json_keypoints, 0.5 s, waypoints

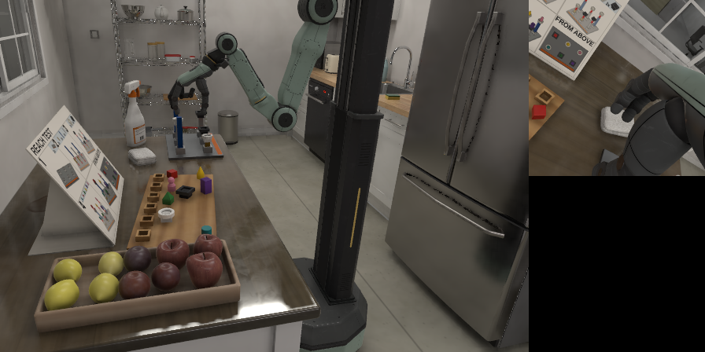R 534 17 1140, 3 -2 -100, 100 -4 3, 72, tips 20 11 149, 31 102 150, 8 101 150, -13 48 80. Base. Camera 609 1398 1462, -23 -89 -39, -97 23 4
{"arm": {"points": [530.7, 19.5, 1259.6, 488.2, 18.9, 1138.4, 579.6, 14.9, 1141.0], "thumb": [19.6, 10.8, 148.6], "index": [30.7, 101.5, 150.4], "middle": [7.9, 101.3, 150.1], "ring": [-13.5, 48.3, 79.7]}, "base": [0.0, 0.0, 0.000]}

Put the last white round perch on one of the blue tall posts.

{"arm": {"points": [560.7, 153.6, 1239.4, 523.7, 133.4, 1118.1, 604.2, 177.8, 1120.9], "thumb": [19.6, 10.9, 148.6], "index": [30.7, 101.7, 150.4], "middle": [7.9, 100.9, 150.1], "ring": [-13.5, 48.3, 79.8]}}
